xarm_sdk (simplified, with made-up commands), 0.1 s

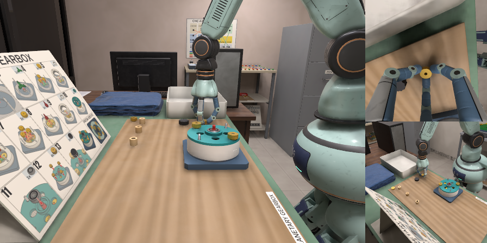R 364 -94 24, -1 0 -100, -78 63 1, 20, tips 0 -19 145, 15 9 145, -16 9 145. Base. Camera 286 726 288, 18 -93 -31, -98 -19 1
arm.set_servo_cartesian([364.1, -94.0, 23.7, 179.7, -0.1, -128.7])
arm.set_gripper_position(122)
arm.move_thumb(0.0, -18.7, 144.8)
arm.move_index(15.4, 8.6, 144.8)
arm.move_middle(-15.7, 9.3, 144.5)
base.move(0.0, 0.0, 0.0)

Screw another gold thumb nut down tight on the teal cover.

arm.set_servo_cartesian([364.1, -94.1, 23.7, 179.7, -0.1, -128.7])
arm.set_gripper_position(28)
arm.move_thumb(0.0, -11.1, 141.9)
arm.move_index(5.4, 3.2, 139.5)
arm.move_middle(-6.0, 3.5, 139.5)
